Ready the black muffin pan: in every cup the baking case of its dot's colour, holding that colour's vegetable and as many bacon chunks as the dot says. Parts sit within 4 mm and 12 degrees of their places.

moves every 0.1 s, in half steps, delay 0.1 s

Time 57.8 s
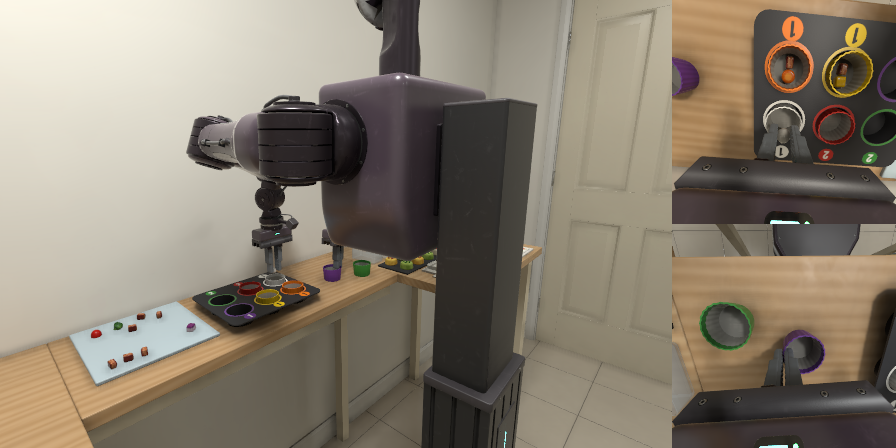C513 R497605530496600494435493425003e566501533 L450598503500600500430500428018e437503434

L499536499
L499534499
L500528497500500500510
L501518499500500500503
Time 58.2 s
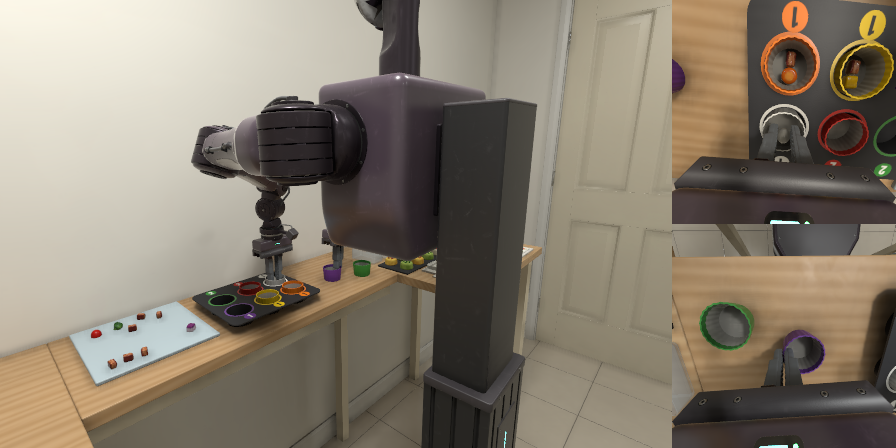C513 R497605530495600494435493425003e566501533 L450605503500600500430500428018e439508435

L501508499
hold
hold
hold
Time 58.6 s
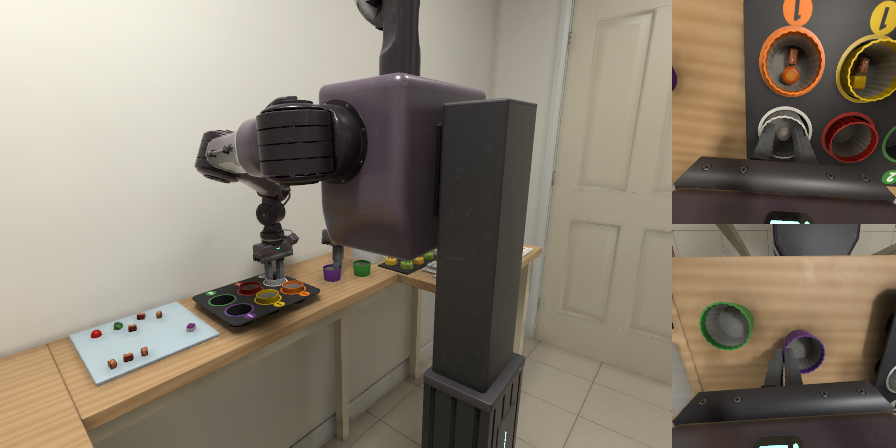C513 R497605530495600494435493425003e566501533 L450608503500600500430500428021e440510435

hold
hold
R500492497 L500486494
R500480497 L501472493
R500464497 L503458494
